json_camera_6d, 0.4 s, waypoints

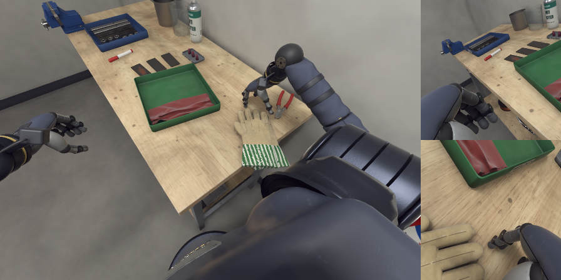R 180 -127 686, 24 67 70, -68 -40 61, 96, tips 15 -13 123, 23 97 127, 6 107 125, -10 40 66, -21 39 60. L -326 -4 449, 20 25 95, 36 88 -31, 36, tips 15 -21 124, 21 -73 126, 4 -73 125, -13 -73 122, -28 -75 109. Camera 527, 0 -57 -82
{"right": {"position": [0.180, -0.127, 0.686], "rotation": [-0.694, 0.622, -0.364, -0.680, -0.400, 0.614], "gripper": 0.096, "thumb": [0.015, -0.013, 0.123], "index": [0.023, 0.097, 0.127], "middle": [0.006, 0.107, 0.125], "ring": [-0.010, 0.040, 0.066], "little": [-0.021, 0.039, 0.060]}, "left": {"position": [-0.326, -0.004, 0.449], "rotation": [0.910, -0.406, -0.082, 0.364, 0.878, -0.310], "gripper": 0.036, "thumb": [0.015, -0.021, 0.124], "index": [0.021, -0.073, 0.126], "middle": [0.004, -0.073, 0.125], "ring": [-0.013, -0.073, 0.122], "little": [-0.028, -0.075, 0.109]}}

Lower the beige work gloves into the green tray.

{"right": {"position": [0.186, -0.112, 0.677], "rotation": [-0.668, 0.638, -0.383, -0.704, -0.375, 0.604], "gripper": 0.096, "thumb": [0.015, -0.013, 0.123], "index": [0.024, 0.098, 0.126], "middle": [0.006, 0.107, 0.125], "ring": [-0.010, 0.040, 0.065], "little": [-0.021, 0.039, 0.060]}, "left": {"position": [-0.326, -0.004, 0.449], "rotation": [0.910, -0.406, -0.082, 0.364, 0.878, -0.310], "gripper": 0.036, "thumb": [0.015, -0.021, 0.124], "index": [0.021, -0.073, 0.126], "middle": [0.004, -0.073, 0.125], "ring": [-0.013, -0.073, 0.122], "little": [-0.028, -0.075, 0.109]}}
